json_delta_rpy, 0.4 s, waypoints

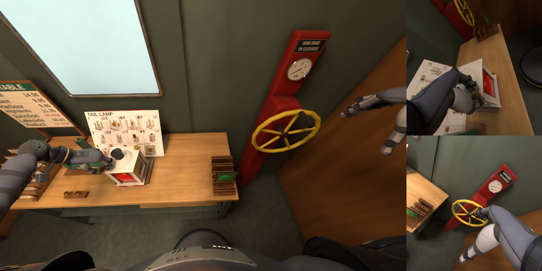R 332 -401 532, 0 0 -100, 100 0 0, 96, tips 15 -12 123, 21 106 124, 4 106 125, -13 107 122, -28 104 102. L 436 444 194, -1 1 -100, -41 91 1, 19, tips 25 -30 124, 23 -64 125, 6 -65 125, -10 -40 62, -22 -40 56. Base. Camera 130 -4 770, 65 -3 -76, -5 -100 0

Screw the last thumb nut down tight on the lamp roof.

{"right": {"position": {"x": -2.0, "y": 0.4, "z": 0.6}, "rotation": {"roll": -0.1, "pitch": -0.1, "yaw": 0.0}, "thumb": {"thumb_x": -0.1, "thumb_y": 0.1, "thumb_z": 0.0}, "index": {"index_x": 0.0, "index_y": -0.1, "index_z": 0.0}}, "left": {"position": {"x": -0.3, "y": 0.1, "z": -1.4}, "rotation": {"roll": -0.3, "pitch": -0.3, "yaw": 50.7}, "grip": 0.24, "thumb": {"thumb_x": -3.1, "thumb_y": 2.3, "thumb_z": -0.5}, "index": {"index_x": 0.0, "index_y": -2.0, "index_z": 0.0}, "middle": {"middle_x": 0.0, "middle_y": -1.8, "middle_z": -0.1}, "ring": {"ring_x": -0.1, "ring_y": -0.1, "ring_z": 0.2}, "little": {"little_x": 0.3, "little_y": 0.0, "little_z": 0.0}}, "base": {"forward": 0.1, "left": 0.1, "turn_left": 0.0}}
